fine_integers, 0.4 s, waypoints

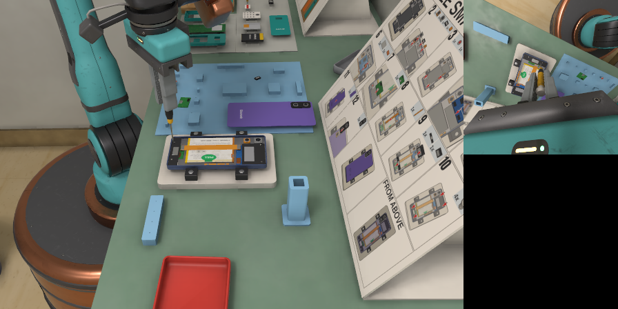R 362 -215 982, 0 0 -100, -84 54 1, 15. Camera 679 -702 1364, -30 69 -66, 93 37 -3
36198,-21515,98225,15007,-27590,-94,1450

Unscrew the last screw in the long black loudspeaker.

36548,-22430,98361,-1728,-31370,-60,0
